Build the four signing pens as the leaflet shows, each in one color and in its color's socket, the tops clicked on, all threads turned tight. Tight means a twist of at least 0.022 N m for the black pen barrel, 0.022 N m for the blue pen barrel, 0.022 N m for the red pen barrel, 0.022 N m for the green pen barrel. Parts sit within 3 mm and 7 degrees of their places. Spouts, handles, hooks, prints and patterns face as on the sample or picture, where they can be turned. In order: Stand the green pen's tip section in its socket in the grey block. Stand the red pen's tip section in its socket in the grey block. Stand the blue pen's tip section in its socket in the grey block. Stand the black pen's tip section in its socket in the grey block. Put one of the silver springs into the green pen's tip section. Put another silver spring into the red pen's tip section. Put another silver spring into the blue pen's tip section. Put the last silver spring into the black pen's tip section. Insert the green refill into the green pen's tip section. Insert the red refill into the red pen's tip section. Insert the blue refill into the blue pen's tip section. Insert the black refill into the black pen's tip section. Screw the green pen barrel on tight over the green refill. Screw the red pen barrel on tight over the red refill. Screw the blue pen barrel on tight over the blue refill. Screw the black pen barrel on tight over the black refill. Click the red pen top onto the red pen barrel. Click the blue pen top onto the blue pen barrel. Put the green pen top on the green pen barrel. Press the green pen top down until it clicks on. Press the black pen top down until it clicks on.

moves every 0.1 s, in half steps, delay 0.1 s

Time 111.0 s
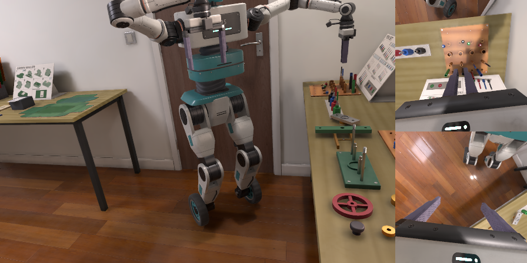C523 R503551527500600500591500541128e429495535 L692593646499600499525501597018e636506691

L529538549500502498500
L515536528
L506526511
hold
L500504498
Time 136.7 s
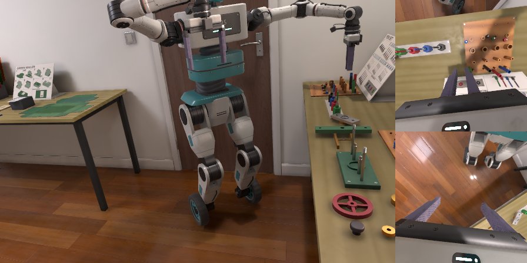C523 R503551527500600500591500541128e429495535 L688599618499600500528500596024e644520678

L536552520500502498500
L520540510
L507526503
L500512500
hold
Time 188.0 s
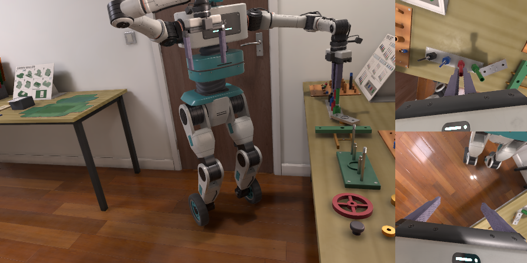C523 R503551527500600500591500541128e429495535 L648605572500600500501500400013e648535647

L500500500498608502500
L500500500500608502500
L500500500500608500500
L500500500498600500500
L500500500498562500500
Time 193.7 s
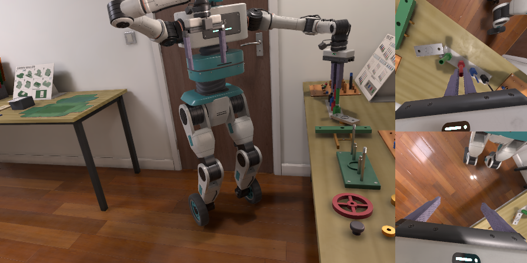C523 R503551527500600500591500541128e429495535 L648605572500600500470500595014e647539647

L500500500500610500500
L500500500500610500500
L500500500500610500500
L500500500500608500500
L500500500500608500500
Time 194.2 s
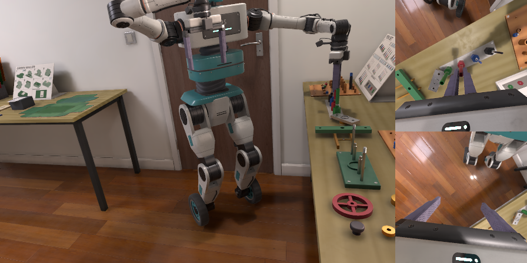C523 R503551527500600500591500541128e429495535 L648605572500600500574500567014e648538647

L500500500500610500500e502490500
L500500500500610500500
L500500500498610500500
L500500498498610500500
L500500498500610500500
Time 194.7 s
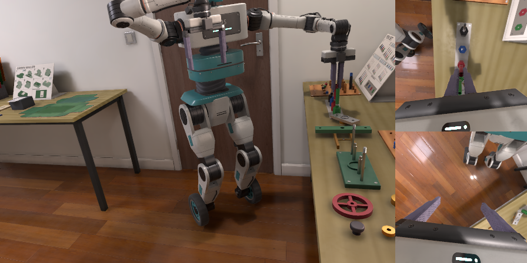C523 R503551527500600500591500541128e429495535 L648605572500600500596500471014e648536647

L500500498500610500500
L500500498500610500500
L500500500498610500500
L500500500498608502500e502490502
L500500500500608502500
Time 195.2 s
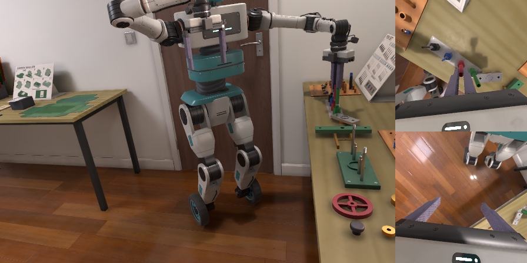C523 R503552527500600500591500541128e429495535 L648605572500600500524500403014e648535647

L500500498500610500500
L500500500498610500500
L500500500498610500500
L500500500500610500500
L500500500500610500500
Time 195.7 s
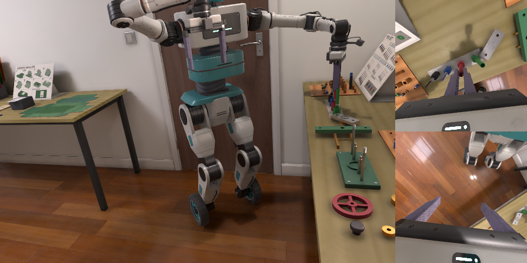C523 R503551527500600500591500541128e429495535 L648605572500600500428500430014e648535647

L500500500500584502500
L500500500500540500500
L500500500500510500500
hold
hold
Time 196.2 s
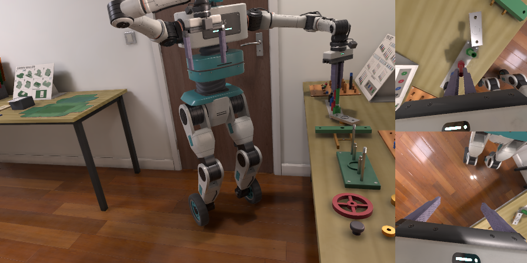C523 R503551527500600500591500541128e429495535 L648605572500600500407500463014e648535647

L500500500500500500510
L500500500500500500505
hold
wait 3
L500500500500476500500e500496502
L500500500500432500500
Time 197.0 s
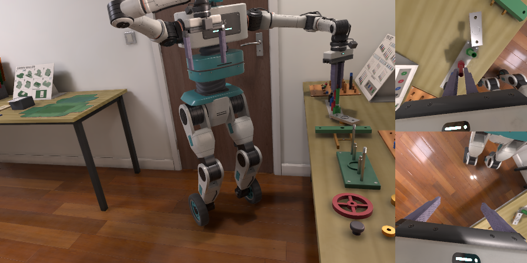C523 R503551527500600500591500541128e429495535 L648605572500600500408500461019e648535647

L500500500500400500500
L500500500500390500500
L500500500500390500500e500500500
L500500500500390500500
L500500500500390500500
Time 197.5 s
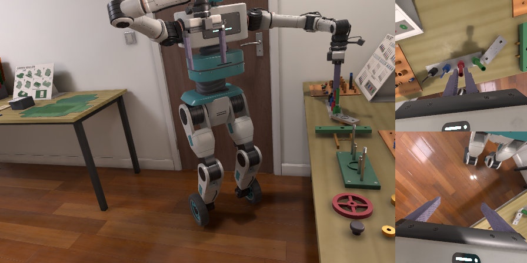C523 R503551527500600500591500541128e429495535 L648605572500600500478500403019e648535647

L500500500502390500500
L500500500502390500500
L500500500500390500500e500500502
L498502500500392500500
L500500500500392500500
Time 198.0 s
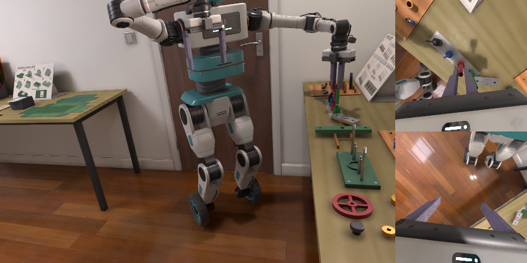C523 R503552527500600500591500541128e429495535 L648605572500600500573500431019e648536647

L500500500502390500500
L500500500502390500500
L500500500500390500500e500498500
L500500500500390500500
L500500500500390498500
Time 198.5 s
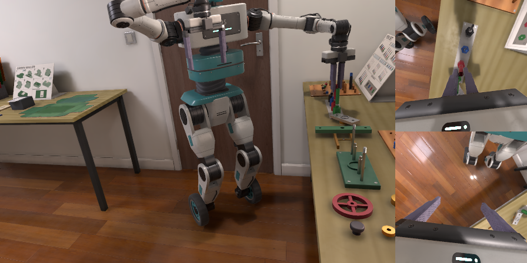C523 R503551527500600500591500541128e429495535 L648605572500600500598500517019e648537647

L500500500500390500500
L500500500500390500500
L500500500500390500500
L498500500500390500500e500500502
L500500500500390500500
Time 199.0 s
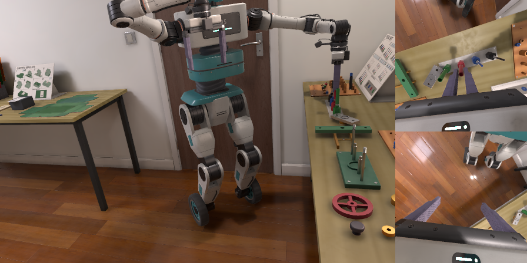C523 R503552527500600500591500541128e429495535 L648605572500600500535500594019e647538647

L500500500500390500500
L500500500500392500500
L500500500500392500500
L500500500500390500500e500500500
L500500500500414500500
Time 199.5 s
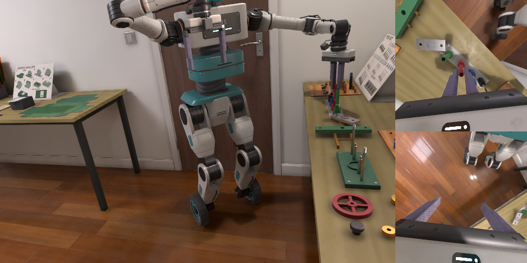C523 R503551527500600500591500541128e429495535 L648605572500600500437500578019e647539647

L502500500500458500500
hold
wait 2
L500500500500500500492
hold
hold
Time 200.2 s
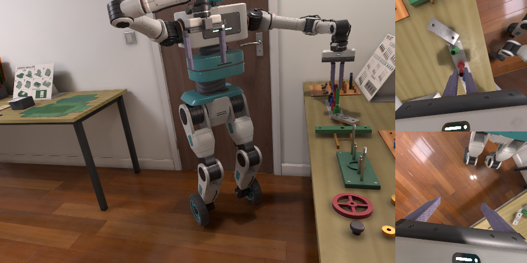C523 R503551527500600500591500541128e429495535 L648605572500600500412500548019e647539647

hold
hold
hold
L500500500500526500500
L500500500500570500500
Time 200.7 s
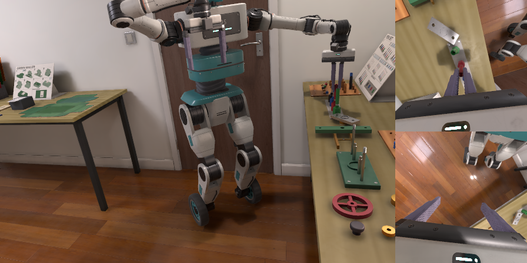C523 R503551527500600500591500541128e429495535 L648605572500600500413500550014e647539647

L500500500500600500500
L500500500500608500500
L500500500500608500500
L500500500500610500500e502490502
L500500500500610500500
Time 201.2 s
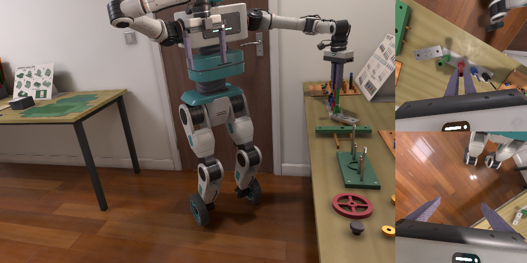C523 R503551527500600500591500541128e429495535 L648605572500600500489500599014e648538647

L500500500500610500500
L500500500500610500500
L500500500500610500500
L500500500500610500500
L500500500500610500500
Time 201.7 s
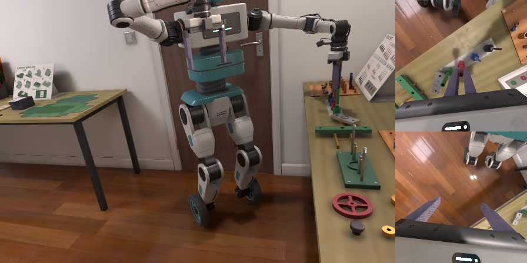C523 R503551527500600500591500541128e429495535 L648605572500600500574500568014e648538647

L500500500500610500500e502490500
L500500500500610500500
L500500498500610500500
L500500498500608500500
L500500500498608500500
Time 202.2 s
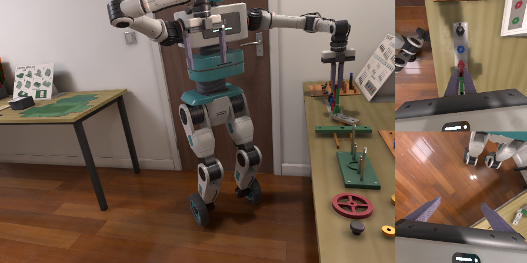C523 R503551527500600500591500541128e429495535 L648605572500600500596500471014e648536647

L500500500498610502500
L500500500500610500500
L500500498500610500500
L500500498500610500500e502492500
L500500500500610500500
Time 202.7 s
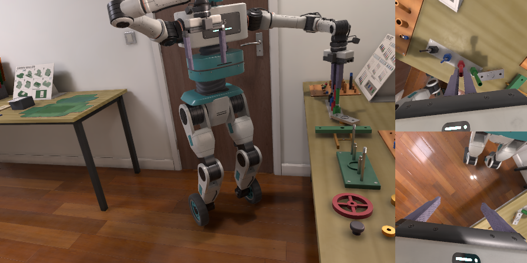C523 R503552527500600500591500541128e429495535 L648606572500600501514501401014e648535646

L500500500498610502500
L500500500498610502500
L500500500500610500500
L500500500500610500500
L500500500500584500500
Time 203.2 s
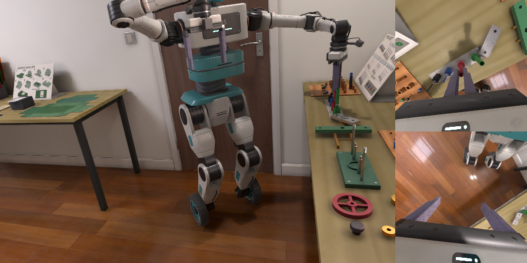C523 R503551527500600500591500541128e429495535 L648606572500600500428500430014e648535647

L500500500500540500500
hold
hold
L500500500500500500510
L500500500500500500505
hold
